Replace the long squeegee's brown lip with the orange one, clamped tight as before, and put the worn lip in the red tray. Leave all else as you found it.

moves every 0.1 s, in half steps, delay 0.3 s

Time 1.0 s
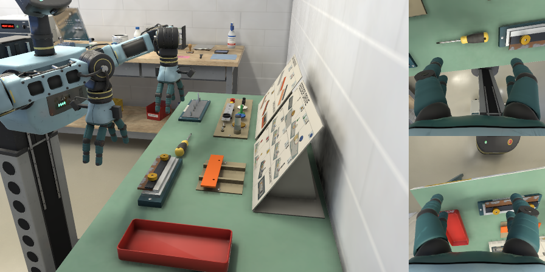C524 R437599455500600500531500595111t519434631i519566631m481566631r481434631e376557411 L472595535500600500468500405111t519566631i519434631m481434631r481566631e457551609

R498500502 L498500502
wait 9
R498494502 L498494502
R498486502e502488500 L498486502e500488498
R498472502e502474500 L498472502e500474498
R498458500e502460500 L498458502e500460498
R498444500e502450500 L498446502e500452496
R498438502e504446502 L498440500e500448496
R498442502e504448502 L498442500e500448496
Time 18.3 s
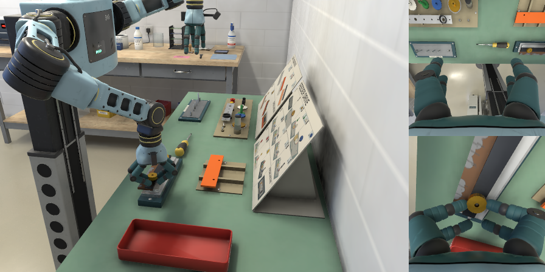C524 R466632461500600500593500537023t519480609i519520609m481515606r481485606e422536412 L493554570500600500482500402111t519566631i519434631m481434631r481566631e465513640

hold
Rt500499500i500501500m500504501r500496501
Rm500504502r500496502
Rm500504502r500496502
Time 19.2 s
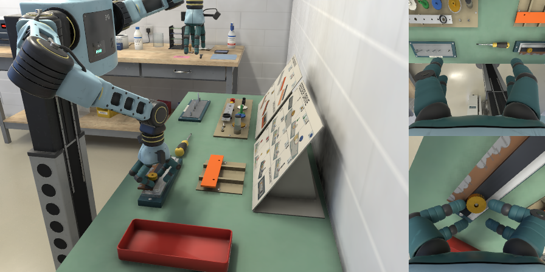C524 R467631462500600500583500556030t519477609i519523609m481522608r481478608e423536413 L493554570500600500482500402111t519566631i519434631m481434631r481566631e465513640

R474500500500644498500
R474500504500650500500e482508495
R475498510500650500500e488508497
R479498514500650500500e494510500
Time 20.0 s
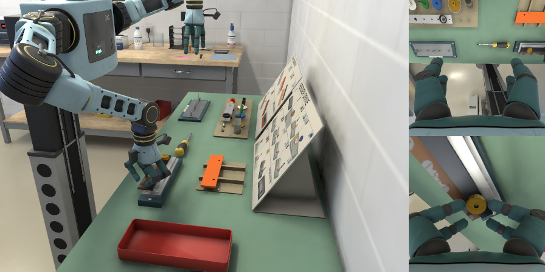C524 R461632462500600500567500426030t519477609i519523609m481523609r481477609e418539411 L493554570500600500482500402111t519566631i519434631m481434631r481566631e465514640

R502500524502650500500
R508500523502652500500e516514507
R512500521500652500500
R515498517500652500500
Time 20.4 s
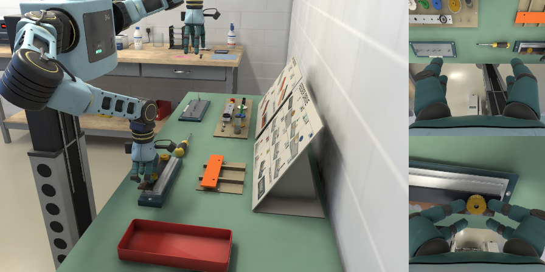C524 R460632466500600499484500401030t519477609i519523609m481523609r481477609e418541412 L493554570500600500482500402111t519566631i519434631m481434631r481566631e465513640

R519498513500650500500
R520498507500652498500
R522500502500650498500e509516509
R520500495500652498500e506510504
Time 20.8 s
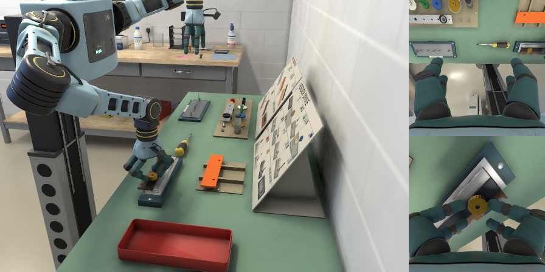C524 R462632469500600500413500451030t519477609i519523609m481523609r481477609e421544413 L493554570500600500482500402111t519566631i519434631m481434631r481566631e465514640

R521500490500652500500
R517498487500652500500
R513498483500650500500
R509498481500650500500
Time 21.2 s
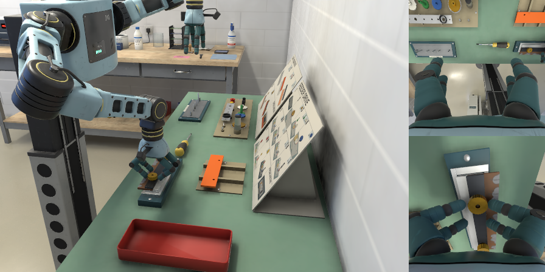C524 R466632470501600500407501538030t519477609i519523609m481523609r481477609e422547414 L493554570500600500482500402111t519566631i519434631m481434631r481566631e465514640

R504500478500650500500e486504497
R501500480500630498500t500505500i500495500m500495500r500505500e488500497
R499500484500594498500
Rt500505500i500495500
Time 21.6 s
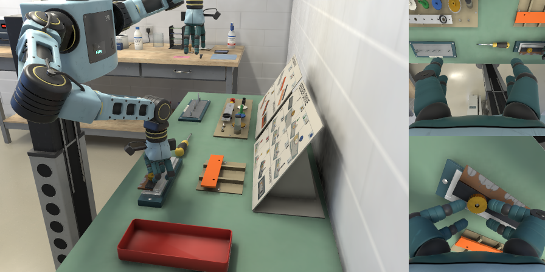C524 R469631467500600500472500596030t519477609i519523609m481523609r481477609e420549414 L493554570500600500482500402111t519566631i519434631m481434631r481566631e465514640

R498498500500508500500t500500499i500501500m500495500r500505500
R497498508500460500500t500501499i500498498m500499499r500501499
R499498516500412500500t500503498i500495497m500497498r500503498
R496500522500374500500t500504498i500493497m500497498r500503498
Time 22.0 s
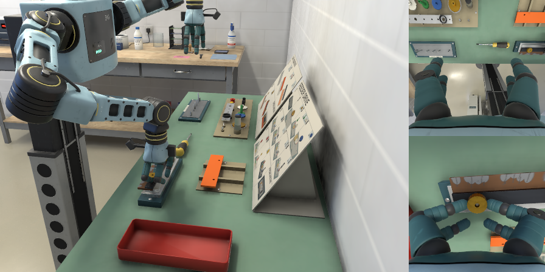C524 R469632464500600500523500597023t519481610i519521610m481519609r481481609e418549414 L493554570500600500482500402111t519566631i519434631m481434631r481566631e465513640

R492498523500356500500t500504498
R486498521500350500500e514490501
R483498519500348500500e514488501
R479498514500348500500i500494497e510484499
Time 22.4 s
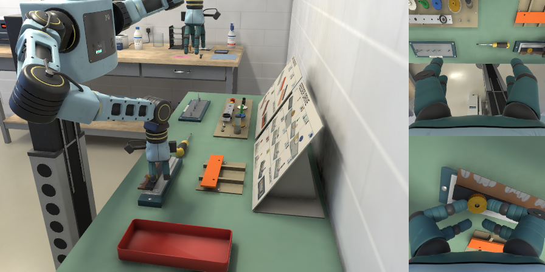C524 R469632467500600500472500596023t519481609i519520609m481515607r481485607e420549414 L493554570500600500482500402111t519566631i519434631m481434631r481566631e465513640

R475498510500348500500
R474498502500350500500
R474498498498350500500
R477498492498350500500
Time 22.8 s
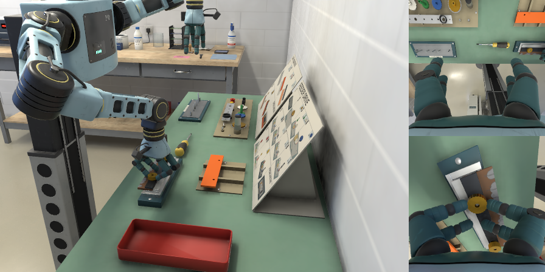C524 R466631470500600500407500538023t519481609i519520609m481514607r481486607e422547415 L493554570500600500482500402111t519566631i519434631m481434631r481566631e465514640

R477498488500348500500e489482491
R481498485500348500500e491478491
R485498481500348500500e489478491
R490498477500348500500e488480493
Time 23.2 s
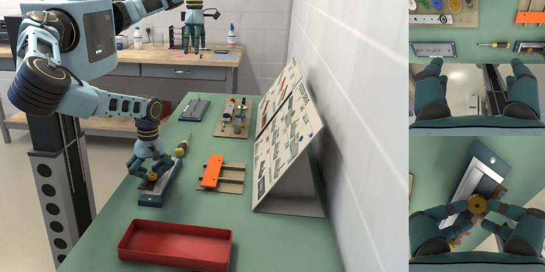C524 R462631469500600499413500452023t519481609i519520609m481514607r481486607e421545414 L493554570500600500482500402111t519566631i519434631m481434631r481566631e465514640

R496498476500348500500e488482493
R502498476500350500500e494482496
R508498477500350500500
R512498479500350500500
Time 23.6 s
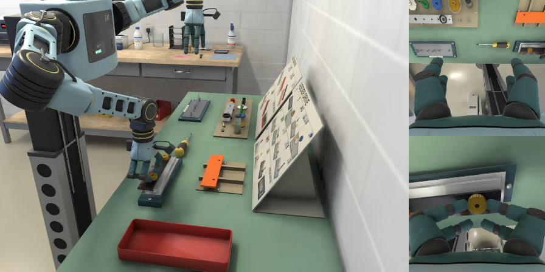C524 R459631466500600500484500401023t519481609i519520609m481514607r481486607e418542412 L493553570500600500482500402111t519566631i519434631m481434631r481566631e465514640

R515498483500348500500
R521498488498348500500
R523498492498348500500e524486506
R524498498498350500500
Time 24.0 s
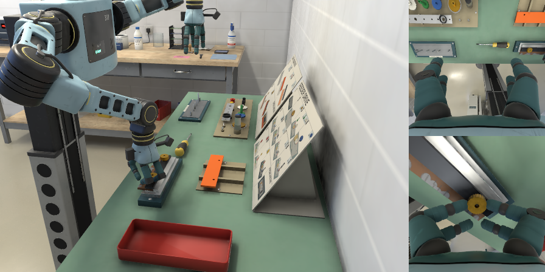C524 R461631462500600500567500426022t519481609i519520609m481514607r481486607e417539411 L493553570500600500482500402111t519566631i519434631m481434631r481566631e465514640

R524498504500350500500
R520498505500370500500t500502499i500497498
R516498507500404500500t500501500i500501500
R508498505500444500500t500498500i500502500m500502500r500498500
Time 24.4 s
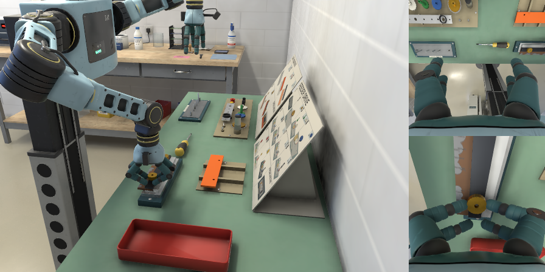C524 R464631461500600500600500506022t519481609i519519609m481514607r481486607e420537412 L493554570500600500482500402111t519566631i519434631m481434631r481566631e465514640

Rt500496500i500504500m500505500r500495500
Ri500504500
Ri500503500
Ri500501500m500505501r500496501
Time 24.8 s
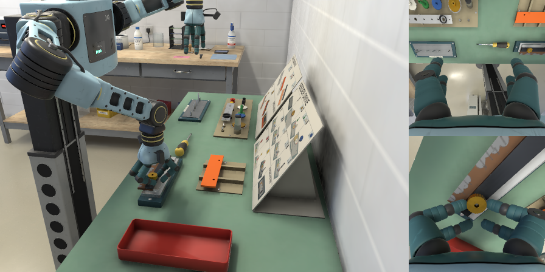C524 R467631461500600500582500557026t519479609i519521609m481515607r481485607e423536413 L493554570500600500482500402111t519566631i519434631m481434631r481566631e465514640

Rr500496502
Rm500504502r500496502
hold
R496500502500506500500
R494500500498518500500
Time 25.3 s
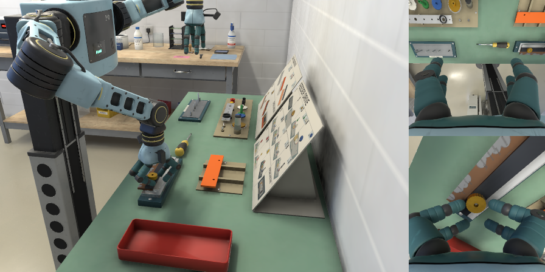C524 R467631461500600500581500558031t519476609i519524609m481521607r481480608e423536413 L493554570500600500482500402111t519566631i519434631m481434631r481566631e465514640

R490500499498548500500r500499500
R484500497500590500500
R478500496500626500500e484504495
R474500498500644500500
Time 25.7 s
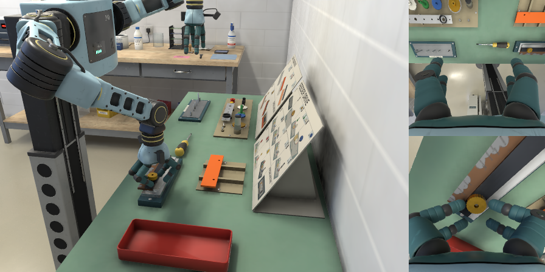C524 R467631461500600500585500553031t519476609i519524609m481523609r481477609e423536413 L493554570500600500482500402111t519566631i519434631m481434631r481566631e465514640

R474498504500650500500
R475498510500650500500
R479498514500652500500
R483500519500650500500
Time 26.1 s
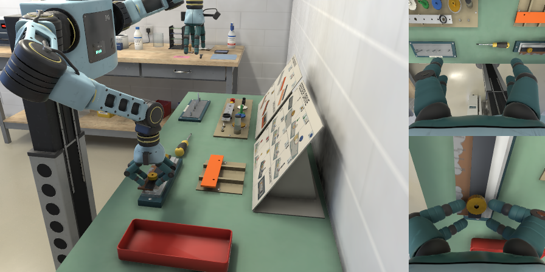C524 R463631461500600499599500484031t519476609i519524609m481523609r481476609e420537412 L493554570500600500482500402111t519566631i519434631m481434631r481566631e465514640

R486500521500652498500e502514504
R490500523500652498500e508510505
R496498524498652498500
R502500524500650500500
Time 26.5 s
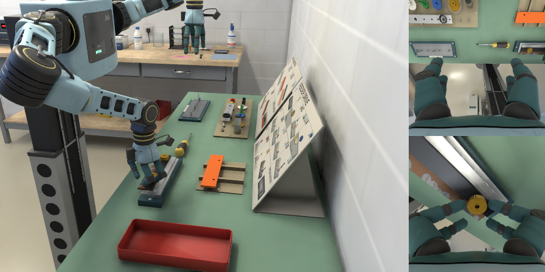C524 R460631463499600500549500413031t519476609i519524609m481523609r481476609e417540411 L493554570500600500482500402111t519566631i519434631m481434631r481566631e465514640

R508500523500650500500
R513500519500650500500
R515498517500652500500
R517498513500652498500e512514507
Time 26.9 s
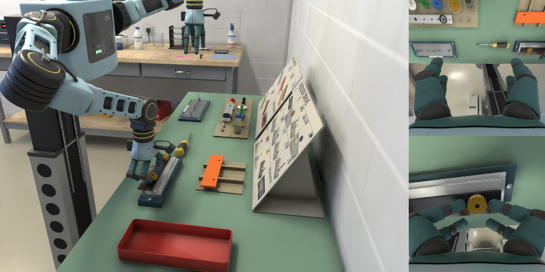C524 R460631467500600500463500407031t519476609i519524609m481523609r481476609e419542412 L493554570500600500482500402111t519566631i519434631m481434631r481566631e465514640

R520500507500652498500e512512507
R522500502500650498500e511512509
R522500496500650500500e506514506
R521500492500652500500e502512504
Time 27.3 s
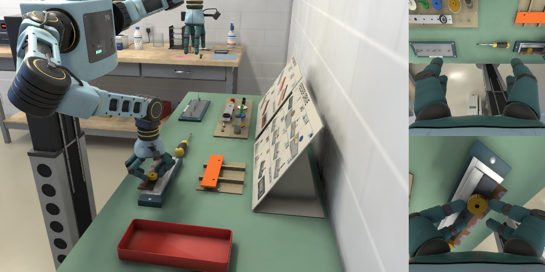C524 R463631470500600500404500472031t519476609i519524609m481523609r481476609e421545414 L493554570500600500482500402111t519566631i519434631m481434631r481566631e465514640

R517498487500652500500
R513498483500652500500
R509498481500650500500
R506500478498650500500
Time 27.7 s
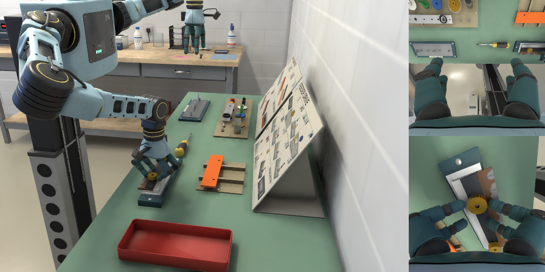C524 R467632469500600500418500557031t519476609i519524609m481523609r481476609e422547415 L493554570500600500482500402111t519566631i519434631m481434631r481566631e465514640

R501500480498630500500t500505500i500495500m500495500r500505500
R497500484498594498500e490498495
R497498492500548498500t500505500i500495500m500495500
R498498500500508498500t500499500i500495500m500495500r500505500
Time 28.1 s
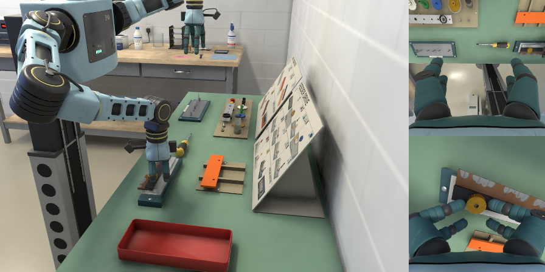C524 R469631466499600500493500600031t519476609i519524609m481523609r481476609e420549414 L493554570500600500482500402111t519566631i519434631m481434631r481566631e465514640

R499498508500460500500t500501499i500498499m500499500r500501500
R499500516500412500500t500503498i500496497m500498498r500502498
R495500520500374500500t500505497i500495496m500497497r500503497
R490498523500356500500
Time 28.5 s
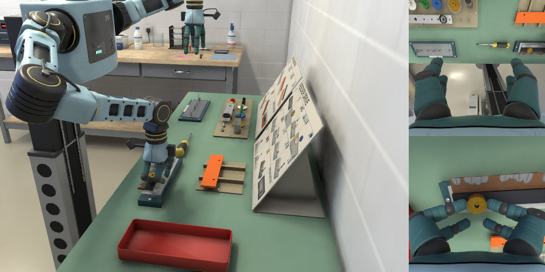C524 R469631464500600500521500598024t519479610i519520610m481517609r481482609e418549414 L493554570500600500482500402111t519566631i519434631m481434631r481566631e465514640

R486498521500350500500t500504498i500495497r500503499e516490503
R483498519500348502500e516488503
R479498514500348502500m500499500e512486501
R475498510500348500500e504486498
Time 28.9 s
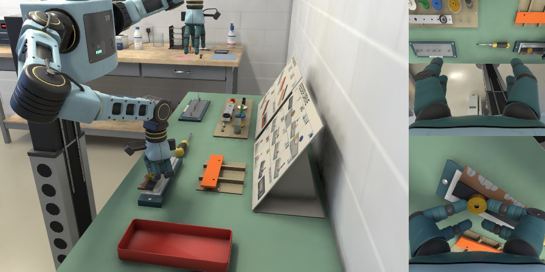C524 R468632468500600500451500587022t519481608i519519609m481515606r481485606e420549414 L493554570500600500482500402111t519566631i519434631m481434631r481566631e465514640

R474498504500350500500
R474498500500350500500
R474498494500350500500
R477498488500348500500
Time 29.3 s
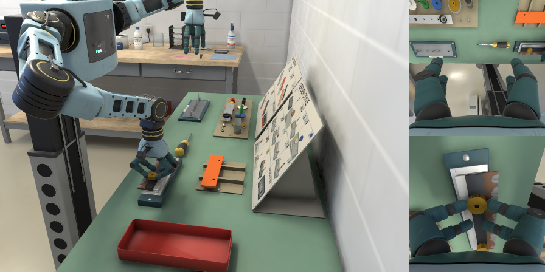C524 R465632470500600500401500516022t519481608i519520609m481514606r481486606e422547415 L493554570500600500482500402111t519566631i519434631m481434631r481566631e465514640

R481498485500348500500
R485498481500348500500e491476491
R490498479500348500500
R494498477500348500500
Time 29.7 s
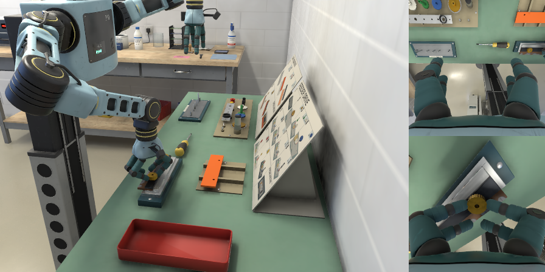C524 R461631469500600500426500433022t519481609i519520609m481513606r481486606e420545413 L493554570500600500482500402111t519566631i519434631m481434631r481566631e465514640

R500498476500350502500
R506498478500350502500
R509498481500348500500
R515498483500348500500e508482499
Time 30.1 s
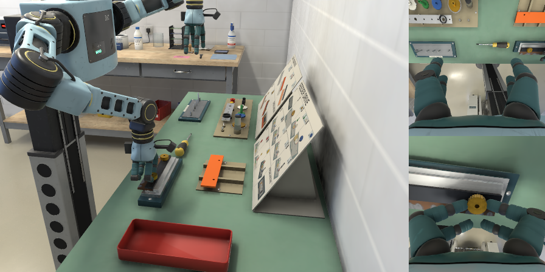C524 R459631465500600500507500400022t519481609i519520609m481513606r481486606e418541412 L493554570500600500482500402111t519566631i519434631m481434631r481566631e465514640

R519498487500348500500
R521496492500348500500
R522498498500348500500
R524498502500350500500
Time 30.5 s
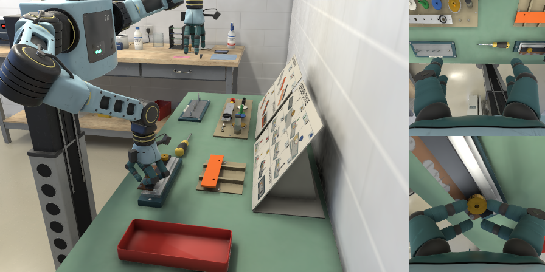C524 R461631462500600500582500443022t519481609i519520609m481513606r481486606e417539411 L493553570500600500482500402111t519566631i519434631m481434631r481566631e465514640

R520498505500370500500t500502499i500497498e527488508
R514498507500406500500t500501500i500501500
R508498505500444500500t500498500i500502500m500502500r500498500
Rt500496500i500504500m500505500r500495500
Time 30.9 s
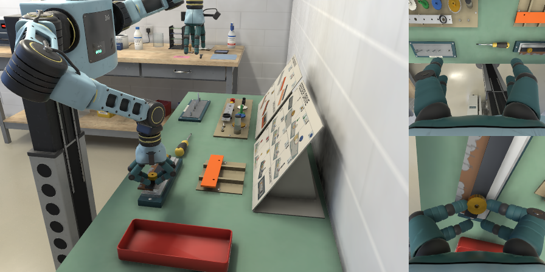C524 R465631461500600500596500528022t519481609i519520609m481513606r481486606e421537412 L493554570500600500482500402111t519566631i519434631m481434631r481566631e465514640

R500498502i500504500
R498498502500498500500i500502500
Rm500504501r500496501
Rm500504502r500496502
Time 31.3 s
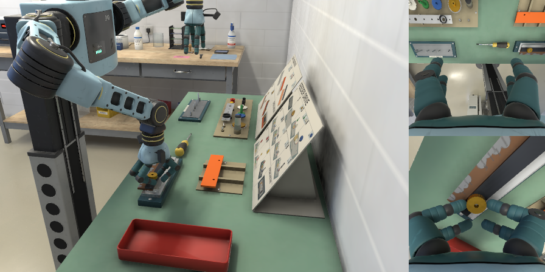C524 R467631462500600500581500558028t519478609i519522609m481516606r481484607e423536413 L493554570500600500482500402111t519566631i519434631m481434631r481566631e465514640

Rm500504502r500496502
Rm500504502
R496500500500508500500r500498501
R496500498498520500500
R490500495498550498500
R484500495500590498500
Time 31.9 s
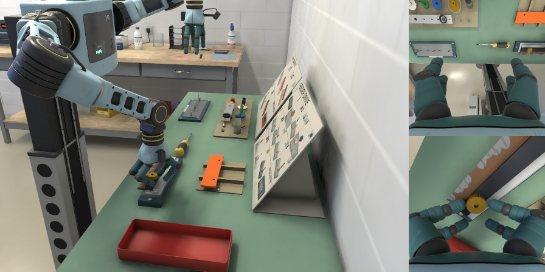C524 R467631462500600500581500559031t519477609i519524609m481522608r481478608e423536413 L493554570500600500482500402111t519566631i519434631m481434631r481566631e465514640

R476500496500626498500
R474500500500644500500
R476500504500650500500e484506495
R477500508500650500500
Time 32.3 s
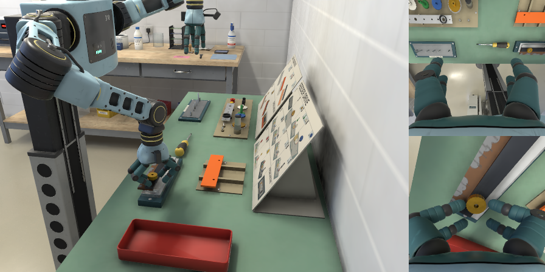C524 R466631461500600499593500536031t519477609i519524609m481523609r481477609e422537413 L493554570500600500482500402111t519566631i519434631m481434631r481566631e465514640

R479500514500650498500
R481500519500652498500
R486498521500652498500
R492498523500652498500e506512502
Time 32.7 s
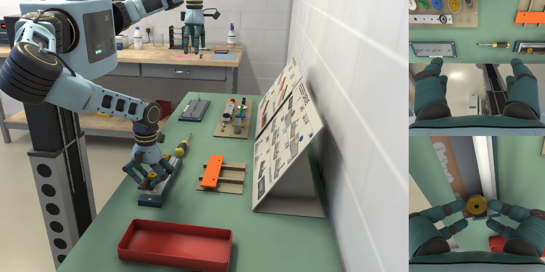C524 R462631461500600499588500452031t519477609i519524609m481523609r481477609e418538411 L493553570500600500482500402111t519566631i519434631m481434631r481566631e465514640

R498498524500650500500e514514507
R502500524502650500500e514514507
R508500523502652498500e514514507
R510500521500652498500
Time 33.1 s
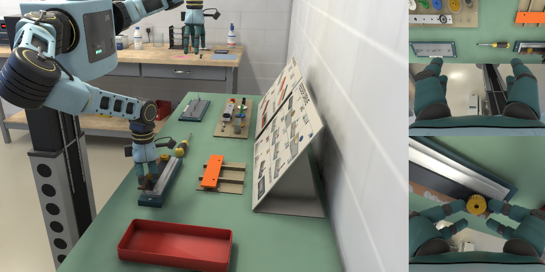C524 R460631464500600499517499401031t519477609i519524609m481523609r481477609e417541412 L493554570500600500482500402111t519566631i519434631m481434631r481566631e465514640

R515498517500652500500
R519498513500652500500
R522500506500652500500
R522500502500650498500
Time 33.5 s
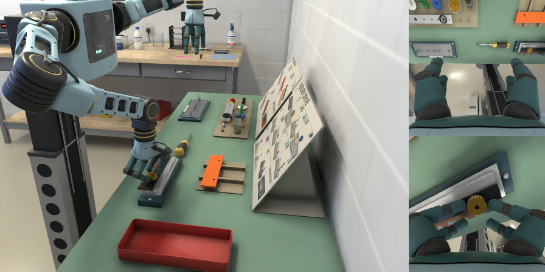C524 R461631468500600500434500425031t519477609i519524609m481523609r481477609e420543413 L493554570500600500482500402111t519566631i519434631m481434631r481566631e465514640

R520500497500650498500e506510504
R519498491500650498500
R517498487500652500500
R513498483500652500500
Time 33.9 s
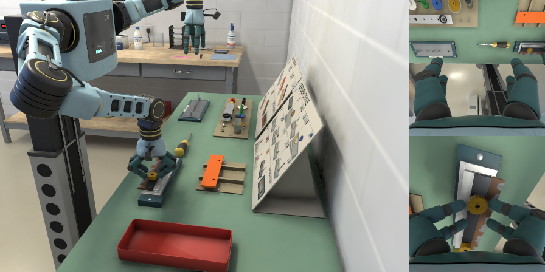C524 R465631470500600500400500505031t519477609i519524609m481523609r481477609e421547414 L493554570500600500482500402111t519566631i519434631m481434631r481566631e465514640

R510500479500652500500
R506500476500650498500e486504497
R501500480500630498500t500505500i500495500m500495500r500505500e486500495
R499498486500596498500
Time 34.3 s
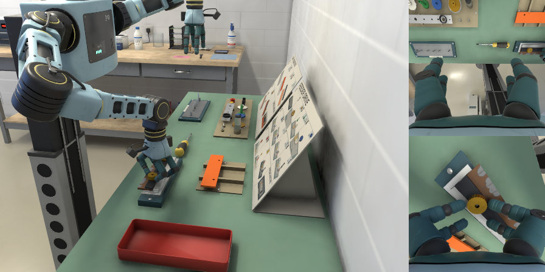C524 R468631468500600500442500581031t519477609i519524609m481523609r481477609e421548415 L493554570500600500482500402111t519566631i519434631m481434631r481566631e465514640

R496498494500550500500t500505500i500495500
R498498500500508500500t500499500i500500499m500495500r500505500
R499500508500460500500t500501500i500498499m500499500r500501500
R499500516500410500500t500503498i500495497m500498498r500502498
